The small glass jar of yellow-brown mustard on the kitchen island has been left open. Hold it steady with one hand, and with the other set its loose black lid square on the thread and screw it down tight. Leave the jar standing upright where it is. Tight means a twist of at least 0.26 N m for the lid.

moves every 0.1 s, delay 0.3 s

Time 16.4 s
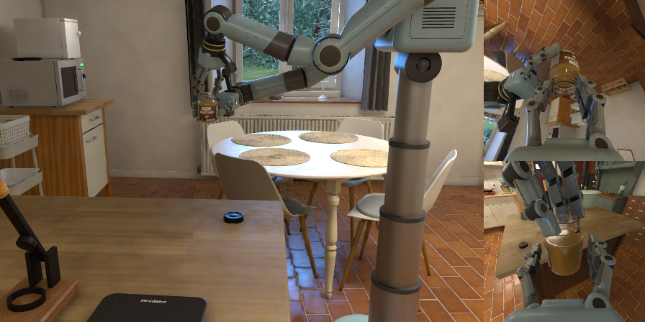C515 R475548583452515414412497548078e578514637 L477535584484592537417507444043e561505549

hold
hold
hold
hold
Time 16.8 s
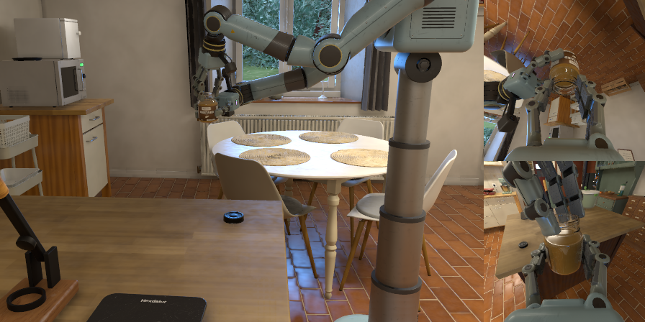C515 R475548583452515414412497548058e578514638 L477535584484592537417507444043e561505549

hold
L501499500499500501523
hold
R501499500501500500500 L500499500500500500500
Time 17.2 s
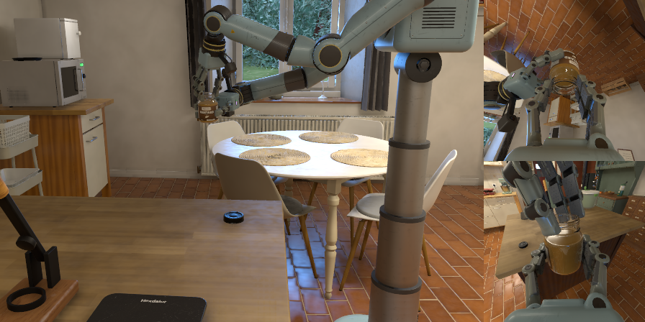C515 R475548583452515414412498548057e578514638 L477535584484592537417507444043e561505549

hold
L501500499
hold
L502495498
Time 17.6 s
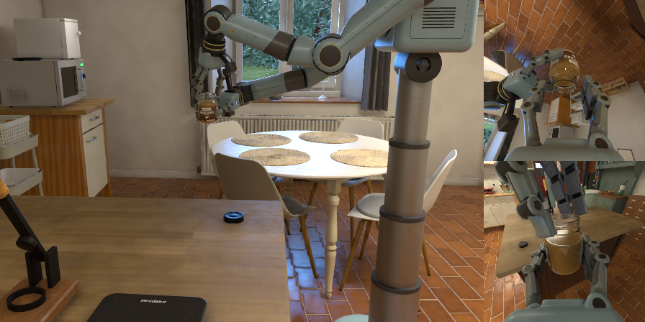C515 R475548583452516414412497548057e578514637 L476535584483592536417507444067e561505549

L503486495
L505482486500497499500
L508484475500492498500
L509491467499487497500
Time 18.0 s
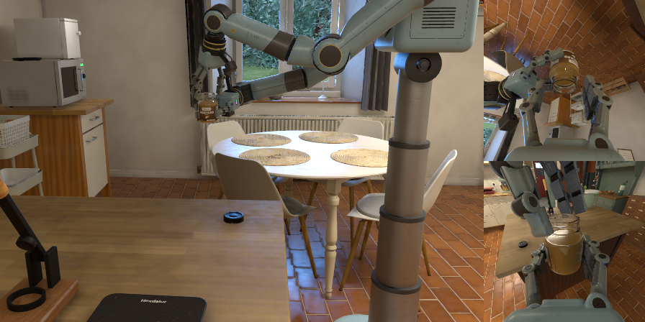C515 R475548583452516414412497548057e578514637 L477532583483592536417507444067e561505549

L509499464499484496500
L509508465499483495500
L508516468499483495500
L507522470498483495500
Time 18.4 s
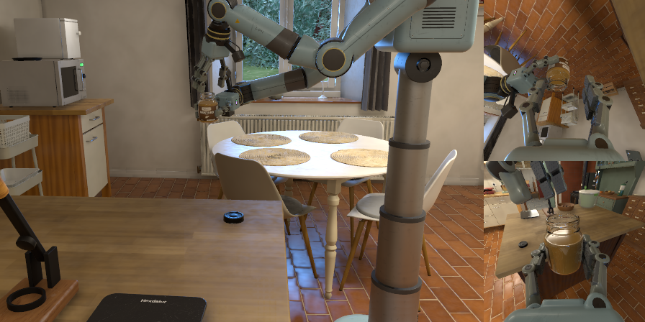C515 R475548583452516414412497548057e578514637 L480528570481593532429509431067e563509542

L507524470498482495500
L508523471499482495500
L508523471499483495500
L507523471498483496500
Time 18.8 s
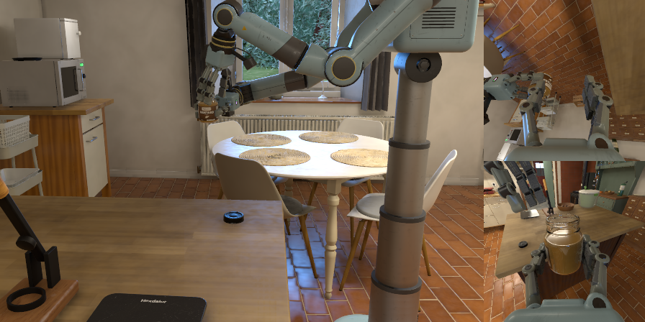C515 R475548583452516414412497548057e578514637 L483537556480595525450512414067e568514534

L507523471498482496500
L507523471499482496500
L508523471499483495500
L507523471499483495500
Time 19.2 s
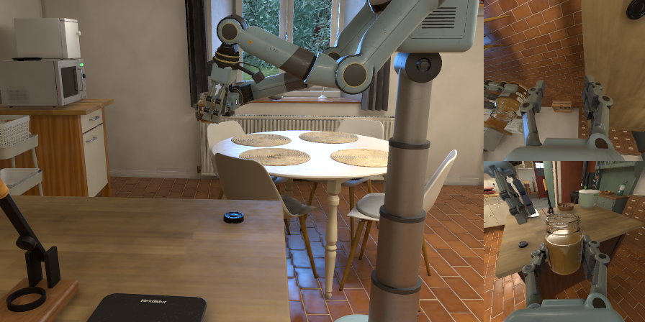C515 R475548583452516414412497548057e578514637 L486548544481597518476513404067e572518527

L507523471499482496500
L508523471498482496500
L508523471498483496500
L508523471499483496500
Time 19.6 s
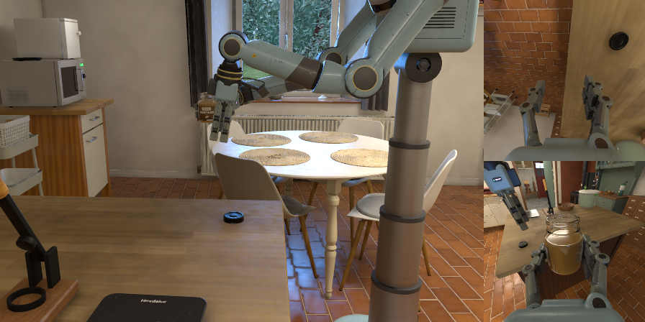C515 R475548583452516414412497548057e578514637 L489558531484598512504513401067e576520519

L507522471499482495500
L507522472499482495500
L508523472498483496500
L508523471498483496500
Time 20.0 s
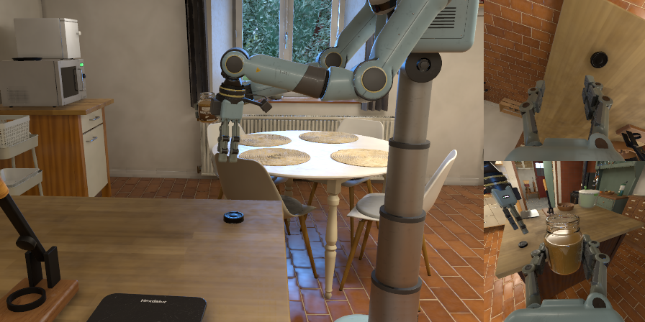C515 R475548583452516414412497548057e578514637 L492569518489599507531510405067e578520513

L508523471498482496500
L507523474499483496500
L506525478499484496500
L504524485499486497500
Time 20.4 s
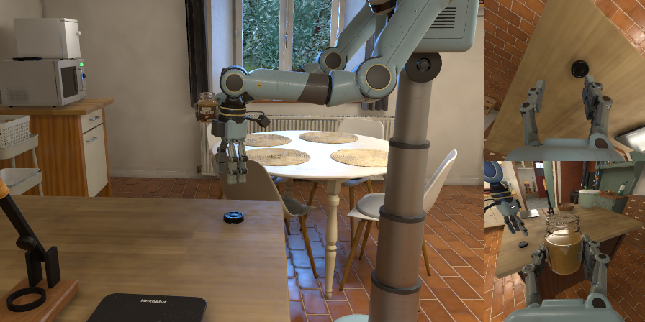C515 R475548583452516414412497548057e578514637 L495579506495600502556505417067e578519507

L503520492499491498500
L502512497499495499500
L501504499
hold
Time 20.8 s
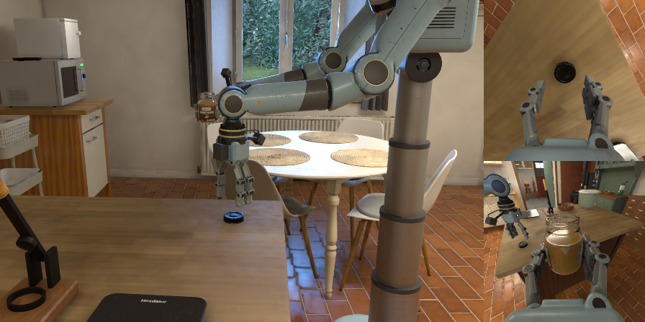C515 R475548583452516414412497548057e578514637 L497590499500600501571501430067e575517506

hold
hold
hold
L501499501
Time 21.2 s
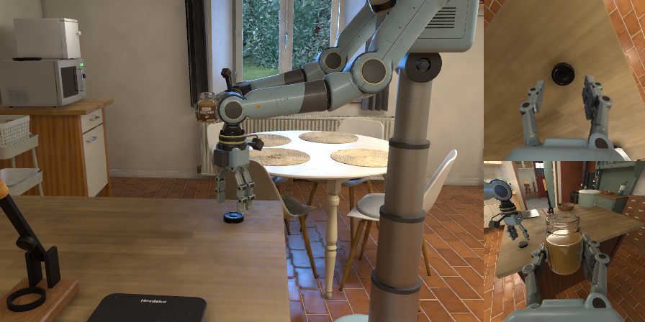C515 R475548583452516414412497548057e578514637 L497591498500600500572500431067e575516507

hold
L500500501
L500500501
hold
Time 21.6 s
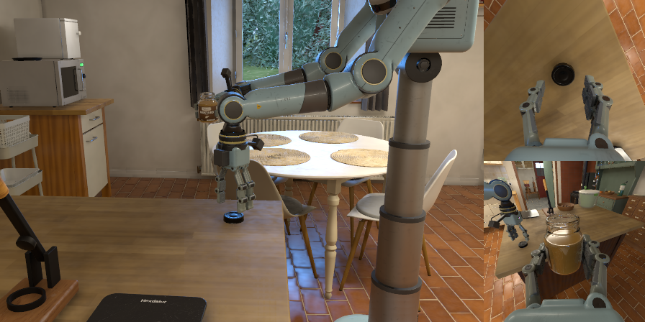C515 R475548583452516414412497548057e578514637 L497591499500600500572500431067e575517507

hold
L501505502
L501510504
L501513504
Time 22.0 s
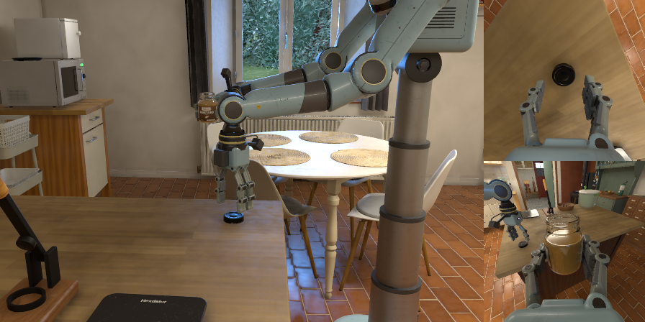C515 R475548583452516414412497548057e578514637 L497591499500600500572500431067e575517507

L501514502
L501513500
L500509500
L500504500
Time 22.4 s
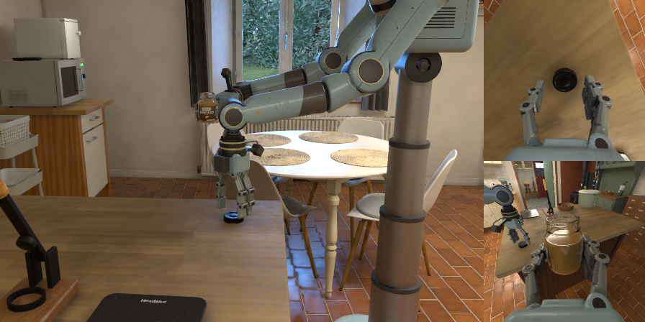C515 R475548583452516414412497548057e578514637 L497597500500600500572500431067e573516509

L501501500
hold
L501499500500500500471
hold
